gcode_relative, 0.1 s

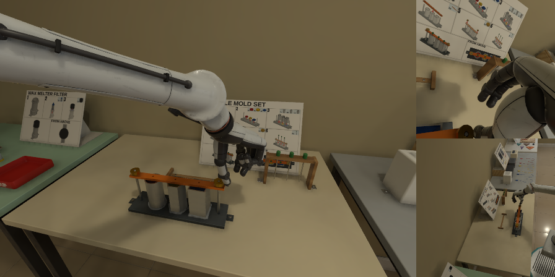R 587 -154 151, 1 -1 -100, 96 -27 1, 44, tips 15 33 176, 33 98 178, 9 98 178, -14 57 94, -30 55 84. Base. Camera 157 -331 495, 77 46 -44, 51 -86 -2

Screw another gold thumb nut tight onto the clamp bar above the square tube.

G91 G1 X-2.5 Y-0.1 Z0.1 A-0.2 B-0.1 C1.1 S55.7
